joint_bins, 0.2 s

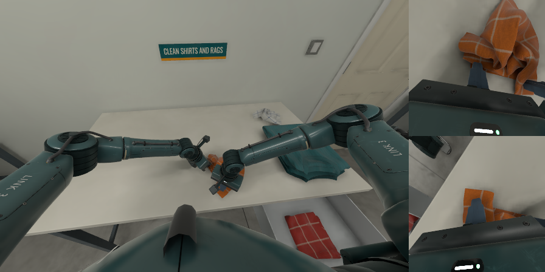R joints 83 33 -122 109 67 -56 -59, 378 -122 815, 7 6 -100, 57 81 8, 0. L joints 76 10 -112 74 77 -34 10, 506 -73 821, 22 -44 -87, -89 -45 0, 0. Torso joints 448. Base. Head -7 43. Camera 111 -10 1381, 73 -9 -68, -12 -99 0

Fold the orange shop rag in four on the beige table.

128 128 128 128 128 128 128 0 128 128 128 128 128 128 128 0 128 128 128 128 128 128
